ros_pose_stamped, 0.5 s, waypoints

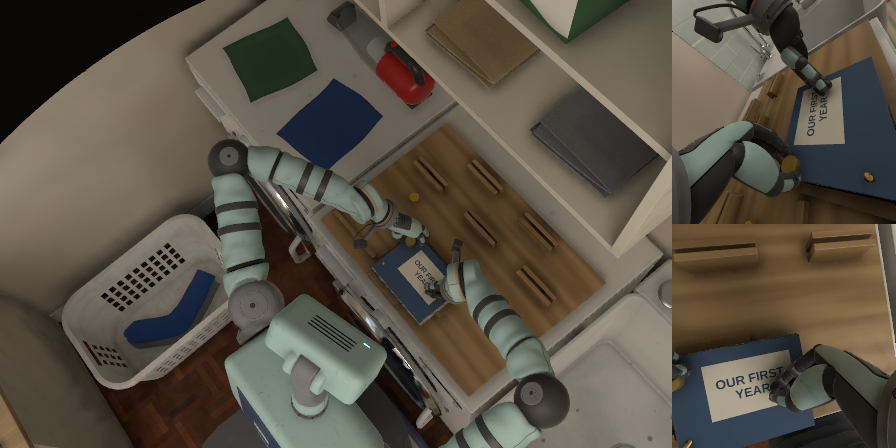R 424 91 911, -41 67 -62, 32 -53 -79, 0, tips 13 33 104, 18 42 105, 4 37 103. L 462 209 912, -1 1 -100, -70 72 1, 18, tips 13 -25 104, 19 -56 105, 5 -56 105. Base. Camera 144 -268 2485, 13 36 -92, 78 -61 -13
right_pose: {position: {x: 0.4241, y: 0.0906, z: 0.9113}, orientation: {x: -0.866, y: -0.243, z: 0.119, w: 0.420}}
right_gripper: {position: 0.0000}
right_thumb: {thumb_x: 0.0129, thumb_y: 0.0333, thumb_z: 0.1040}
right_index: {index_x: 0.0179, index_y: 0.0415, index_z: 0.1051}
right_middle: {middle_x: 0.0038, middle_y: 0.0366, middle_z: 0.1030}
left_pose: {position: {x: 0.4622, y: 0.2087, z: 0.9122}, orientation: {x: 0.377, y: -0.926, z: -0.006, w: 0.005}}
left_gripper: {position: 0.0178}
left_thumb: {thumb_x: 0.0133, thumb_y: -0.0253, thumb_z: 0.1037}
left_index: {index_x: 0.0195, index_y: -0.0560, index_z: 0.1050}
left_middle: {middle_x: 0.0050, middle_y: -0.0555, middle_z: 0.1047}
base: {forward: 0.0000, left: 0.0000, turn_left: 0.000}

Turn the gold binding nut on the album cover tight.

right_pose: {position: {x: 0.4239, y: 0.0907, z: 0.9088}, orientation: {x: -0.865, y: -0.243, z: 0.120, w: 0.423}}
right_thumb: {thumb_x: 0.0128, thumb_y: 0.0365, thumb_z: 0.1030}
right_index: {index_x: 0.0170, index_y: 0.0388, index_z: 0.1043}
right_middle: {middle_x: 0.0028, middle_y: 0.0410, middle_z: 0.1046}
left_pose: {position: {x: 0.4643, y: 0.2077, z: 0.9128}, orientation: {x: -0.115, y: -0.993, z: 0.000, w: 0.001}}
left_gripper: {position: 0.0037}
left_thumb: {thumb_x: 0.0138, thumb_y: -0.0272, thumb_z: 0.1039}
left_index: {index_x: 0.0194, index_y: -0.0551, index_z: 0.1052}
left_middle: {middle_x: 0.0045, middle_y: -0.0540, middle_z: 0.1046}
